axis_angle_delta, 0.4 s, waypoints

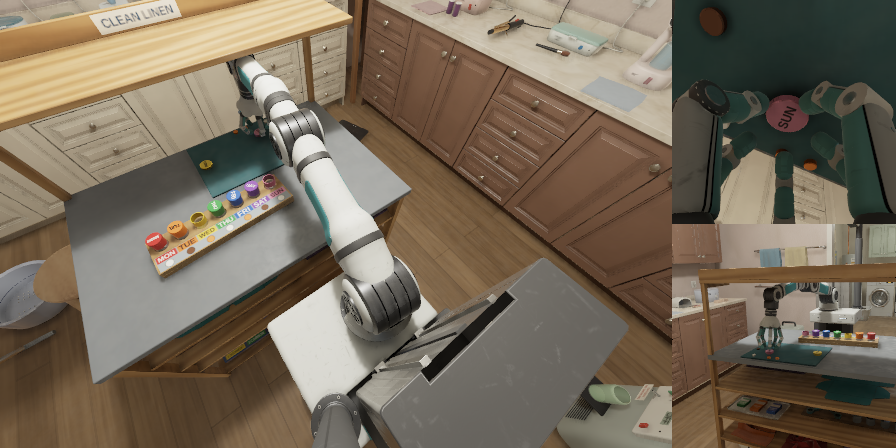R 849 -85 48, 19 -2 -98, 40 91 6, 52, tips 0 -34 146, 32 -10 146, 20 28 146, -20 28 147, -32 -11 147. Base. Camera -1 147 676, 43 -30 -85, -58 -82 0

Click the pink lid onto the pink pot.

position: -0.1 0.1 -1.8; rotation: -0.02 1.00 -0.01 2.5; gripper: 5.2; thumb: 0.0 0.0 0.0; index: 0.0 0.0 0.0; middle: 0.0 0.0 0.0; ring: 0.0 0.0 0.0; little: 0.0 0.0 0.0
